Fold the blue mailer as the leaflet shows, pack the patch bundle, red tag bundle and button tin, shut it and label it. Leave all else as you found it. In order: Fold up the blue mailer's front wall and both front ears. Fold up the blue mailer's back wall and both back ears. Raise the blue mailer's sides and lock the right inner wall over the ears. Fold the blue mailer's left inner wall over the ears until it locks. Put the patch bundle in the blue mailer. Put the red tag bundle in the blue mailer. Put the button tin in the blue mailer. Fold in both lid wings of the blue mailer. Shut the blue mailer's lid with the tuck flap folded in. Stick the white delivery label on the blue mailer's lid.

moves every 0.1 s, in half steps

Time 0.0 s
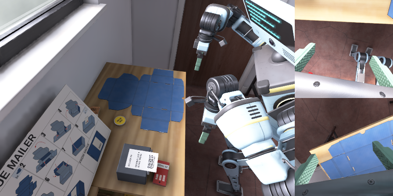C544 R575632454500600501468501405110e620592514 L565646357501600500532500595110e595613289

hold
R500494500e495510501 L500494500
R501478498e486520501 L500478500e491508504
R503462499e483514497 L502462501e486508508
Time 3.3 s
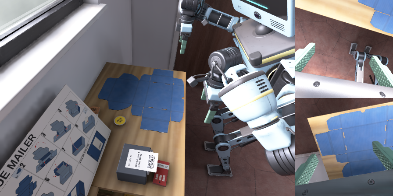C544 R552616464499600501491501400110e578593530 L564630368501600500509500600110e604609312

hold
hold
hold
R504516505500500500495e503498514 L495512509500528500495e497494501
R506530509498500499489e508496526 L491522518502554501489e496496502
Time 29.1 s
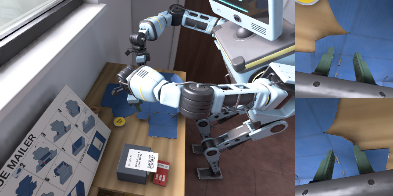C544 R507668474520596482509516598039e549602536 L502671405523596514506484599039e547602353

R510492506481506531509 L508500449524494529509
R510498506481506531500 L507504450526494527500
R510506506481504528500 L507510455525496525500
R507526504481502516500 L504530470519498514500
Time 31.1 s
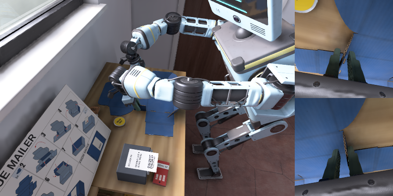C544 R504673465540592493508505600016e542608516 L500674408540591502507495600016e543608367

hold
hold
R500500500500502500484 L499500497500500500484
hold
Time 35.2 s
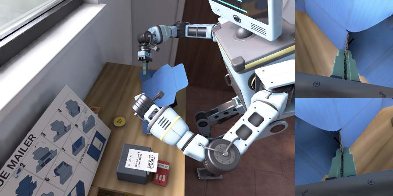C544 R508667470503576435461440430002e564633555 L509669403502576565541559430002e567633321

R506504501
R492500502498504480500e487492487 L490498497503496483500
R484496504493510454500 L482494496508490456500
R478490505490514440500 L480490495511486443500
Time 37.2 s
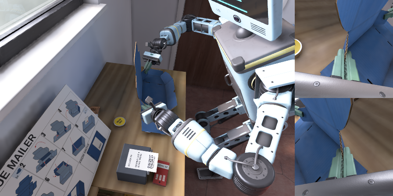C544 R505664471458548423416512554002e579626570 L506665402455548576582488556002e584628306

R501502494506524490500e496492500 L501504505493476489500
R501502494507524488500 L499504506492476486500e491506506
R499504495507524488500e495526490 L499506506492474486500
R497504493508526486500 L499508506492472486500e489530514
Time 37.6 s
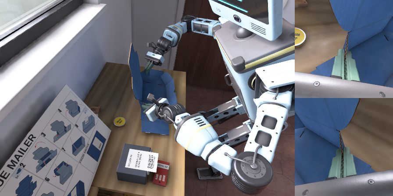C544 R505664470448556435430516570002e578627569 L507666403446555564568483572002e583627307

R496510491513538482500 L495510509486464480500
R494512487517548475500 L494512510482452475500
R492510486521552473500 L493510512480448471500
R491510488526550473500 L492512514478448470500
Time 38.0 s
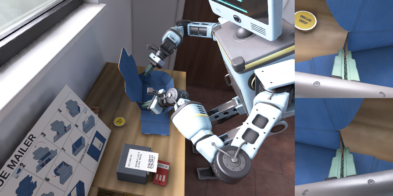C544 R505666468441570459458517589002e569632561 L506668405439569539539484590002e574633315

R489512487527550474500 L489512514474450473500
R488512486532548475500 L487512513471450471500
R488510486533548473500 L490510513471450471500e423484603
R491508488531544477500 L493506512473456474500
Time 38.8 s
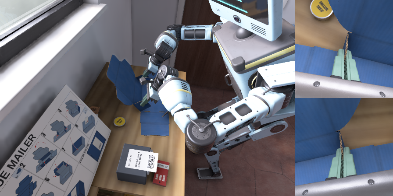C544 R502667465450587499499500600002e551631536 L504670409449586500499500600002e554631339

R504508516474458512500 L505504484529540510500
R504508516474458512500 L504506486526542511500
R502508515474456512500 L503506488524544510500
R501508514475456510500 L501506487524544510500
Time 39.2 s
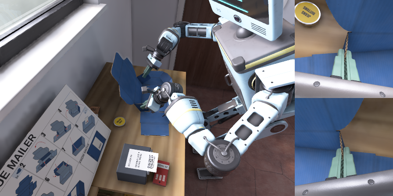C544 R503668468448578464465519592002e563633554 L504670406447578534532481593002e568634321

R501508514475456510500 L500506488524546510500e554494446
R502508513478460510540 L502506489523542509540
R499506509487476506540 L501504494513524506540
R497500505496494502540 L499502497502506501540
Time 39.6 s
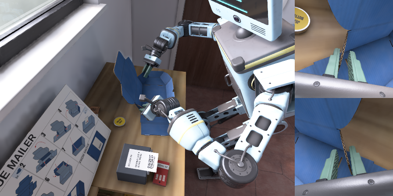C544 R503669469455569443444528578030e573633563 L504671404454569556554472579025e577633312

R499498502500500500527 L498498499500500500533
hold
hold
hold
hold
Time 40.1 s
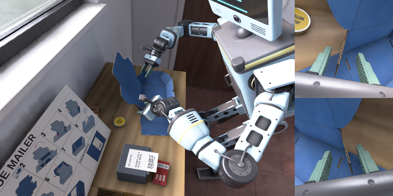C544 R503669470455569443444528578050e573633563 L504671404454569556554472579050e577633312

R515476521 L517476480
R531454542502498501508 L534454460497502501508
R538452549504486505500 L539452451493514503500
R533468546507472507513 L534468455491530506512
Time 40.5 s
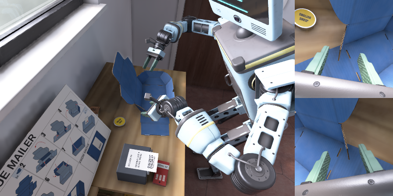C544 R510661478458569442438525574065e579629570 L511663396457570557560475576065e583628307

R523488542512458507500 L527488460488542509500
R519504538515450509513 L522504464483550508513
R520514529514446511500e509488508 L519516472485554509500
R520522524513444513513e500498500 L520522479487556511513
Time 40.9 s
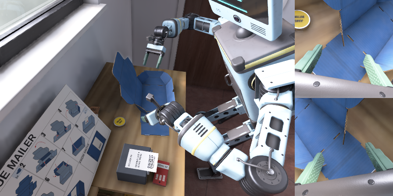C544 R514662485476573437413513548091e583625573 L516664388474573563585487551091e588625303

R519530514511444513500e494510494 L522532487488558512500
R521540508509442512513 L520538494492558514513
R521544504508442514500 L520544498492556514500
R521544501506446513500 L519544500493552512500
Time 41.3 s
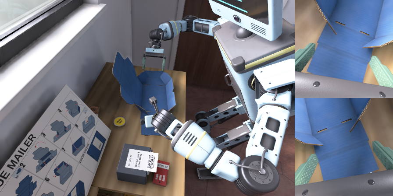C544 R519670487496576435400502508110e581628571 L520672387495576565599497511110e586629305

R512528500503468507500 L512526500498532508500
L504510500498512503500
hold
L500500500500500500500
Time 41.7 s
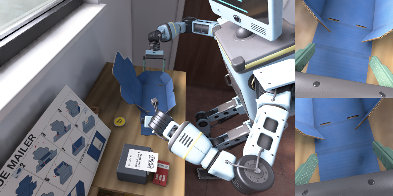C544 R520673487501576436400500499110e580630570 L522674387499577564600500501110e584631307

R500500500 L500500500
hold
R500500496 L500500504
R501506475 L498506522
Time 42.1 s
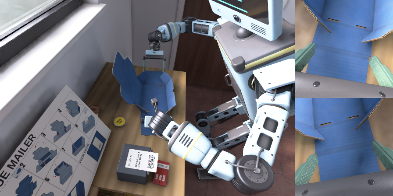C544 R520673486501577436400500499110e580630570 L521675388499577564600500501110e584631307

R502512454500500500488 L496512542500502500488e476504516
R502512450502502501500 L496512545497502501500
R502504459505500503474 L496504537495502501472
R500494465510500503500 L499494532489500503500
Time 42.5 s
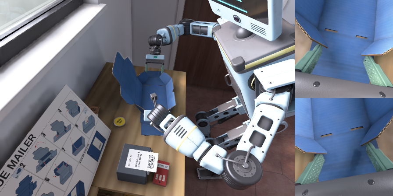C544 R520674476500578438400499499078e575632566 L521676397500578562600500500077e579632311

R500488469514500504479 L498486529484500504479
R499484467520500503500 L499484532480500502500
R500486462522500502494 L500488538478500501494
R500490458519500500500e456482461 L500492542483500501500
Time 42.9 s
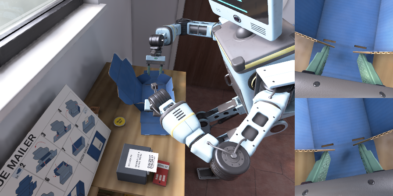C544 R520671469498587450400497499058e567630560 L521673404498587550600502500057e571629316

R501496456514500499510e460486462 L501496545487500499510
R499502455508500498500e466496463 L501500545
R499506455504502498526 L501508545497500498526
R502510459 L501512540
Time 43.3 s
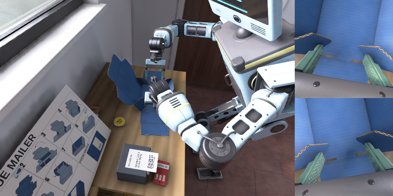C544 R520672459499589455400499500089e560628552 L521674414499589545600501500088e564629324

R502512466498500499500 L501512533
R501510479 L500508519
R499502497500500500490 L500502504500500500490
R500492523500500500486 L500492477502500501490
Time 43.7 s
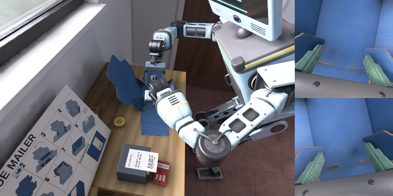C544 R520673457499589455400499500076e558629548 L521675417499589545600501499080e561630327

R499484548499500502486 L500484451501500503485
R500486566 L498486433e534482455
R500492573501500503500 L500492427500498500500e536480456
R499498579502494504500 L500498423499494497500
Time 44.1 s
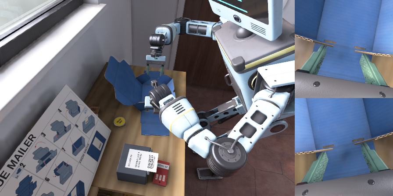C544 R520671471497589455400497500068e564627558 L521673402498589545600502501068e568627318

R500500577504484505497 L500500423496486495497
R501502559509470512500 L500502439493470489500
R500504538513456517500 L500502462491454480500
R499502525514448520500 L498502476489448477500
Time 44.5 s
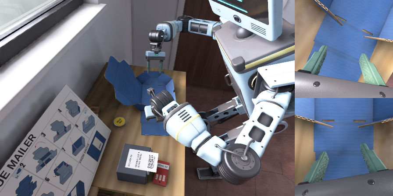C544 R520671482500592461404488473065e570626563 L521673391496592540596492527065e575625312

R500502523514446520496e493486496 L499502478487448478496
R501504522515446518500 L499504478486446480500
R501504522515448518500 L502506478486446480500
R501506522513446517500 L501506479488446481500
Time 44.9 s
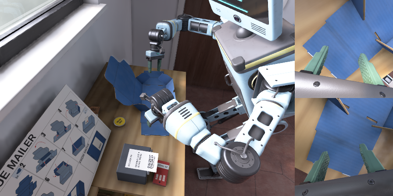C544 R520672487500596471425481437061e569624563 L521674386497596529576483563061e574624313

R501508522514444516497 L499508478490444482497e497492501
R501512522513444513500 L499510478488444486500e498492499
R499512521513446513500 L499512478487444487500e497494501
R499512521514446511500 L501512479488444488500
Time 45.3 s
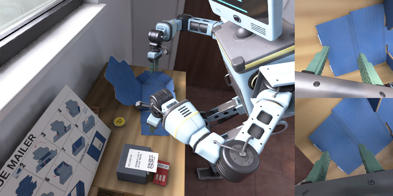C544 R520674492501598481459483410058e568623563 L521676381497598519541484590058e573622313

R501514522514444511496 L499514478488444488496
R501514522513444510500 L502516478488444488500
R499512521512448507500 L503514480488448488500
R500508512509468505500 L502508489493468493500
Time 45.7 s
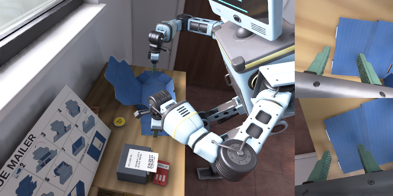C544 R520677496500600490498490400054e568623562 L521679377500600509502491600054e572623314

R500504504503488502500 L500502496497488498500
hold
hold
R503510499500502500500 L499510502500502500500
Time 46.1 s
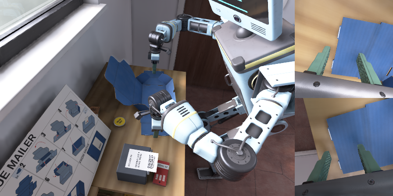C544 R520677497500600491500491400054e568623562 L521679376500600509500491600054e572623314

R505520499 L499520502
R504522498 L499522502
R501516498 L500518500
R500512500
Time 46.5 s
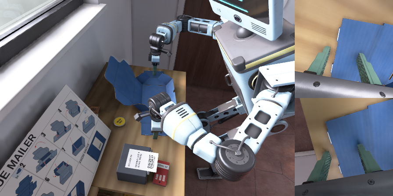C544 R521680496499600492500492400054e568624562 L521682377500600508501492600054e572624314

hold
hold
R499508497 L501508503
R500504493 L501504505
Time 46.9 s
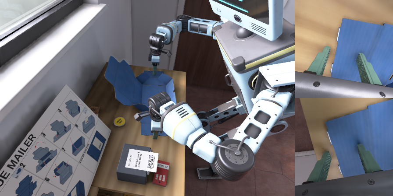C544 R521680496500600492499492400054e568624562 L521682377500600508500492600055e571625315

R500504484 L501502514
R500502477e489496491 L502502524e490496508
R501502479 L501502517
R500500488 L501500510
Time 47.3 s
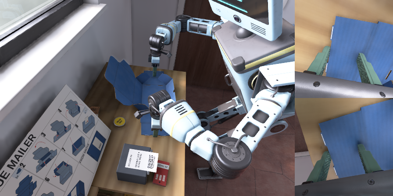C544 R521680494500600492499492400055e566624560 L521682379500600508500492600055e570624316

R499492495494500499500 L500490504504500500500
R500478493490500501500 L500478507509502501500
R500462488485500502500 L500462512516502500500
R500454481478500501500 L501454517523500500500
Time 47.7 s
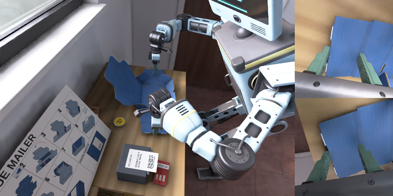C544 R521676493500599487499487401055e568623562 L521678380500599513501487599056e571623315

R499450471477500500500 L501450529523500500500
R499452467479500499500 L501454533519502500500
R500472488 L500472512513502501500
R500498516 L502498482
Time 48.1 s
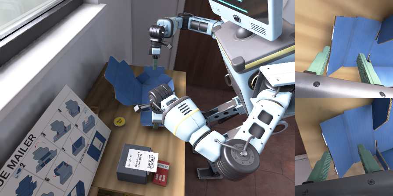C544 R521667491500597475499475403054e569621563 L521669383500597525501475597054e572621313

R500524531 L501524468
R500540531497500501500 L500540469
R501550522 L499548478
R499546509497500501500 L498546492503500499500
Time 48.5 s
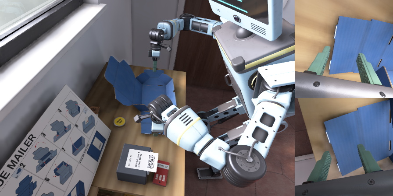C544 R521676496500596474499474404054e573624567 L521678377500597526501474597054e577624310

R498522492488500500500 L499522509513500498500e507506497
R499492478477500500492 L500492523523500500491
R500472477471500501500 L500472523528500501500
R500464477474500500475 L502466524526500500474
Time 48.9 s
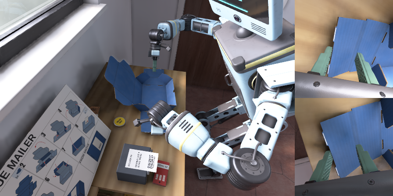C544 R521674493500591459499459409040e576625569 L521675380500591541500459591039e579625308

R502470462488500500500 L502472539512502500500
R500484465507500500477 L500484535493500500478
R501500472514500499500e469488479 L499498528486500501500
R500514481514500499500e473494479 L502514520486500501495
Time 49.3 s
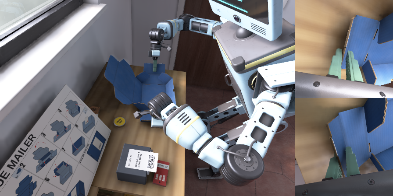C544 R521671487500593463499463407010e572624566 L521673386500593537500463593009e576624311

R500526484509500501500 L501528517491500499500
R500534484 L501538517
R502526489 L501528510
hold
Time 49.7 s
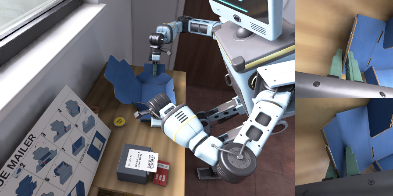C544 R521677485500594465499465406009e570626563 L521678389500594535500465594009e573626313

hold
R498500499500498500490 L500502500500502500495
hold
hold
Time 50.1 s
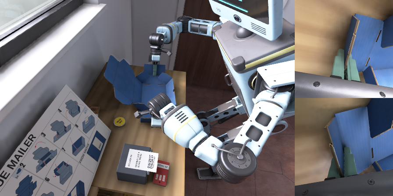C544 R521677484500593464500464407004e570626563 L521678389500593536501464593003e573627313

R500500504503502499500 L500504496
hold
hold
L500504496496500500500
hold
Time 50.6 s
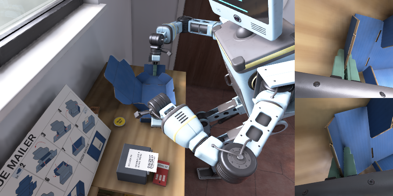C544 R521677484500594465499465406003e570626563 L521678389500593536501464593002e573627313

hold
hold
hold
hold
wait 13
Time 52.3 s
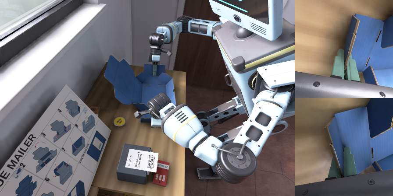C544 R521677484500594465499465406003e570626563 L521678389500594535501465594002e573627313

hold
hold
hold
hold
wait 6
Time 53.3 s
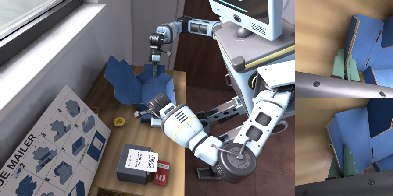C544 R521677484500594465499465406003e570626563 L521678389500594535501465594002e573627314

hold
hold
hold
hold
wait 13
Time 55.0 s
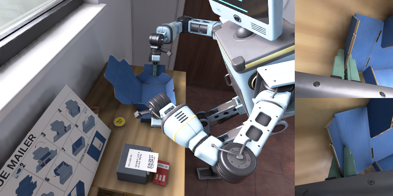C544 R521677484500594465499465406003e570626563 L521678389500594535501465594002e573627314

R497470498509500501500 L501474503490500501500
R497442489516500500500 L500446512483500501500
R498434473521500501500 L500436526479500499500e457462532
R499444460522500499500 L501444540479500499500e450464544
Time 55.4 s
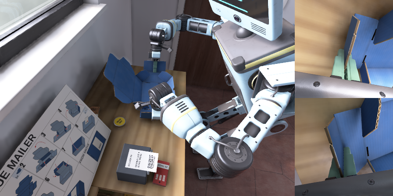C544 R521668481500597474499474403002e564622559 L521670392500597526500474597002e568622317

R499454448522500499500 L501454552479502499500e446470554
R499464443519500500500 L501464559479502499500e444474564
R500476439516500500500 L501476564481502500500e447476568
R500484442513500501500 L501486559486500501500
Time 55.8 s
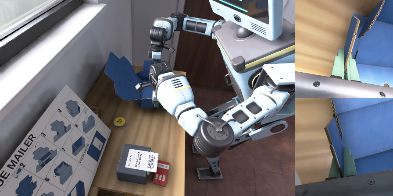C544 R521660470500599489499489401002e553616545 L521662403500599511500489599002e557616330

R501492461509500501500 L502492539493500500500
R498498487500500500500 L502500513500502500500
R500508523484500500500 L500512477516502500500
R500516549469500500500e552526583 L500522451531502500500
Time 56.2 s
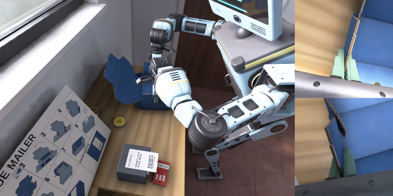C544 R521659468500599489500489401002e552616543 L521661405500599511500489599002e556616332

R500524554462502500500e566532592 L500528446538500500500
R500526547462502500500e568532581 L500528453539500501500
R499528539462502500500 L500528462538500500500
R499526532465502500500 L498526468535500500500
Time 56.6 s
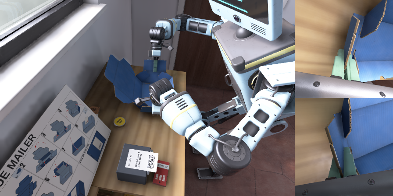C544 R521665478500592462500462408002e566623560 L521667395500592538500462592002e570623316

R499518521478502501500 L498518480521500501500
L499506490507500500500
hold
hold
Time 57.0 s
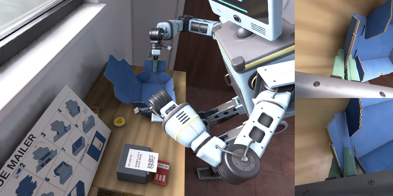C544 R521667480500588453500453412002e571626564 L521669393500588547500453588002e575626312

R499500502 L500502500500500500522
hold
L500500500
hold
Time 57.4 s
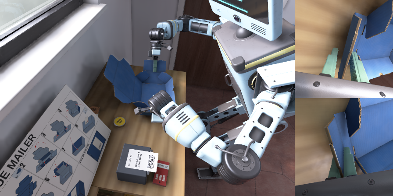C544 R521667480500588453499453412002e571625564 L521669393500588547500453588024e575626312

L501494498
L501462479
L501428463499504502507
L500422469497514505500
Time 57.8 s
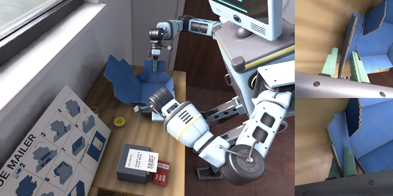C544 R521667480500588453499453412002e571625564 L521661389500588547502453588032e576623310

L500438488492528509513e488468504
L499462513489544514500
L498482529487556518513
L499492537486560519500
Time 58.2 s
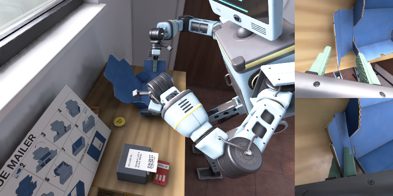C544 R521667480500588453499453412002e571625564 L521652390505592540533461586058e571618314

L496490537486560519513
L496490537486560519500
L496492537486558519513e464486539
L493496535486558519500e467484539
